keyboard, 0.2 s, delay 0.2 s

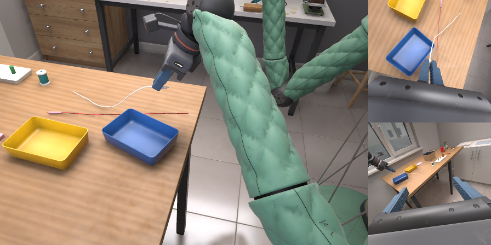R 160 280 1059, -85 19 -49, -49 4 87, 110. L -48 361 548, -49 87 12, 10 -8 99, 6. Camera 504, 2 66 75, 100 -3 0

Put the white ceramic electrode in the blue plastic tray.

L> r2 s4 x6
